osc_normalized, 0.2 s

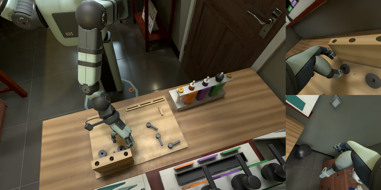R 476 -331 1238, 1 1 -100, 96 -29 0, 81, tips 13 -10 103, 18 89 104, 3 90 105, -11 90 102. L 615 179 863, 33 -17 -93, -46 -89 -1, 48, tips 13 -9 104, 19 -70 105, 5 -70 105, -8 -34 55. Base. Camera 812 277 1536, -54 1 -84, 7 100 -3

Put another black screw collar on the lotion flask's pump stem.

[0.000, 0.000, 0.000, 0.000, 0.000, 0.000, -1.00, 0.000, 0.000, 0.000, 0.000, 0.000, 0.000, 0.000, 0.000, 0.000, 0.000, 0.000, 0.000, 0.032, -0.046, -0.100, -0.018, -0.015, 0.022, -0.20, 0.000, 0.000, 0.000, 0.000, 0.000, 0.000, 0.000, 0.000, 0.000, 0.000, 0.000, 0.000, 0.000, 0.000, 0.000]
